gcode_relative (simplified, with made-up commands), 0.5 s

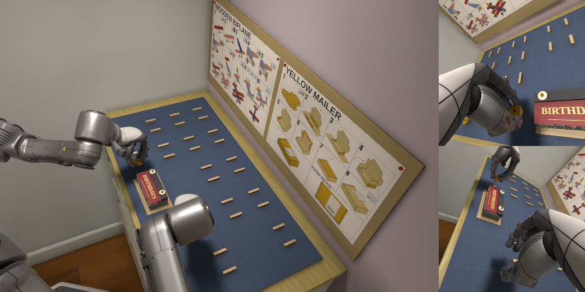R 461 -174 106, 1 0 -100, 50 86 0, 35, tips 14 25 134, 25 76 135, 7 77 135, -11 44 71. L 472 127 81, 0 0 -100, -93 -36 0, 16, tips 16 -34 134, 26 -66 135, 7 -67 135, -10 -44 63. Base. Camera 223 -576 868, 45 55 -70, 81 -58 7

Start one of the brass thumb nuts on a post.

T1 G91 G1 X0.2 Y-0.4 Z-0.1 A0.0 B0.0 C0.0 S35.0
T2 G91 G1 X10.4 Y-96.3 Z11.7 A0.1 B-0.3 C-5.9 S1.9
T2 M100 (ring) -0.6 -1.6 -1.6
